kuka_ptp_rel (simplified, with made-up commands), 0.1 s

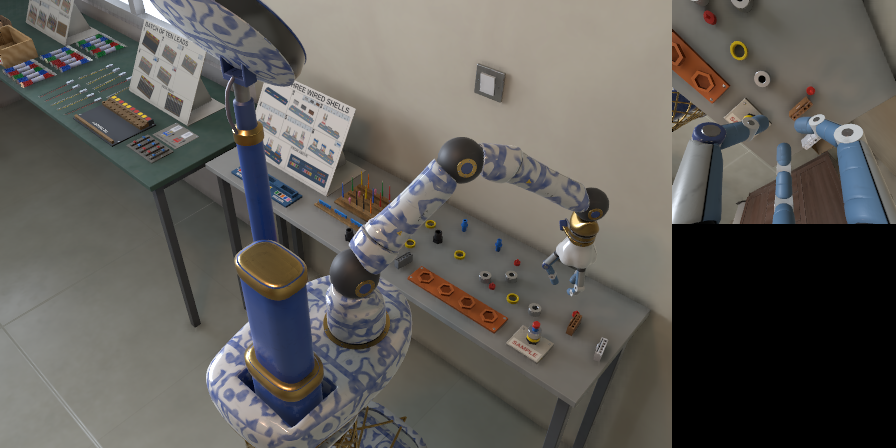R joints 21 40 -22 83 16 60 23, 490 -307 927, -1 1 -100, 35 -94 -1, 33, tips 0 -28 145, 19 11 144, -19 11 144. Torso joints 516. Base. Camera -651 -710 2099, 51 55 -66, 70 -71 -4

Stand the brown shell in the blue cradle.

PTP_REL {A1 0.65, A2 2.42, A3 -0.41, A4 -1.83, A5 1.02, A6 -0.15, A7 2.54}
GRIP(47.5)
